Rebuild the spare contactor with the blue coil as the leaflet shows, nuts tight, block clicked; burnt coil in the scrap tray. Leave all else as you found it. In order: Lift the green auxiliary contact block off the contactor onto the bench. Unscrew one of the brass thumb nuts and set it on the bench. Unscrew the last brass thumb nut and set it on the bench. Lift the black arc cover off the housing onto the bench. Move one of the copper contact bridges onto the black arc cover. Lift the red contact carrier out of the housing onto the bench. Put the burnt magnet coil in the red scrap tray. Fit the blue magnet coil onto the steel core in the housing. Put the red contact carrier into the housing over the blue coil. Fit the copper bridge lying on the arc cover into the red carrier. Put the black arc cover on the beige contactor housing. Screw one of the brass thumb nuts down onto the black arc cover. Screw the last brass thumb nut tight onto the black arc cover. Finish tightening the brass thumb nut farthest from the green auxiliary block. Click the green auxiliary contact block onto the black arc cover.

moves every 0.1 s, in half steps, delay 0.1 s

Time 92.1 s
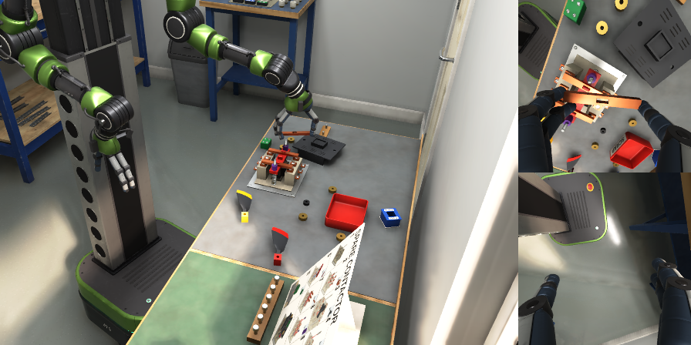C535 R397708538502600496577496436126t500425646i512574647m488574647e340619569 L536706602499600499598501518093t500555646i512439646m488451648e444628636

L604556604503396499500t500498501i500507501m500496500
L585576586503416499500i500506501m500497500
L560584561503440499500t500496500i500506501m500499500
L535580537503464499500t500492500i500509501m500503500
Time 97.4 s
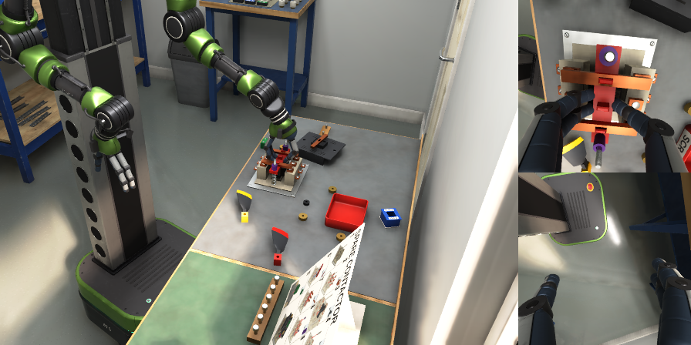C535 R397708538502600496577496436126t500425646i512574647m488574647e340619569 L521724589497600501594503467022t500519645i512479646m488479646e441628637

L500422500
L499414502
L497410501
L501406509500498500500
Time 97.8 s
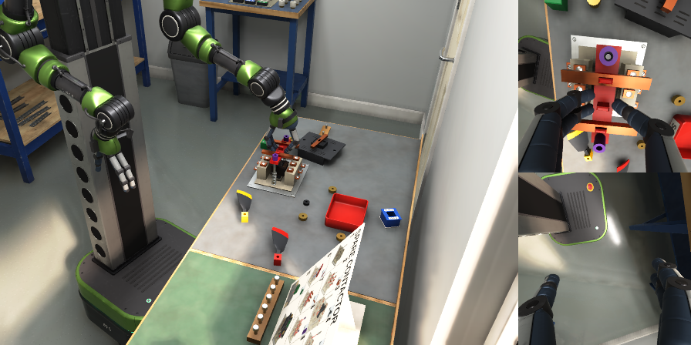C535 R397708538502600496577496436126t500425646i512574647m488574647e340619569 L522711589498600500594502467022t500518645i512479646m488479646e437628640

L504408523500494500500
L513422561500484500500
L522442605500472500500
L531474642500462500500
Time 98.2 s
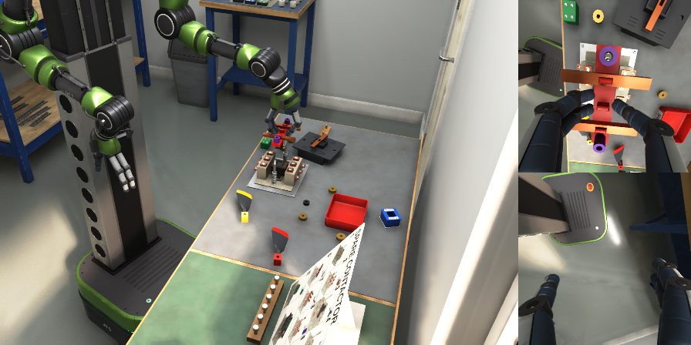C535 R397708538502600496577496436126t500425646i512574647m488574647e340619569 L522698592498600500595502470022t500518645i512479646m488479646e434628641

L535500661500456500500
L537526668502454501500
L539542669502454501500
L539554667503454499500
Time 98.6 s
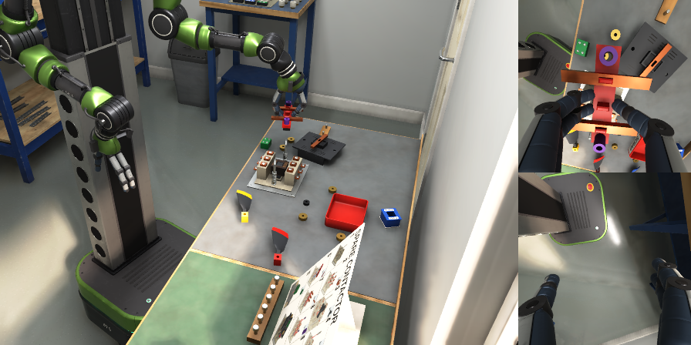C535 R397708538502600496577496436126t500425646i512574647m488574647e340619569 L528697617497600499600503493022t500518645i512479646m488479646e429627640

L539562662503454499500
L536572659503456499500
L535578655503458499500
L531586642503460499500
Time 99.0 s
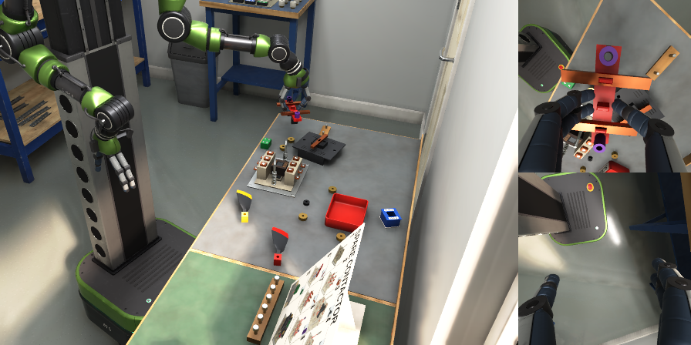C535 R397708538502600496577496436126t500425646i512574647m488574647e340619569 L535707645497600498598503520022t500518645i512479646m488479646e436628636

L527590626503466499500
L518586593502474501500
L511576560502484501500
L506558528
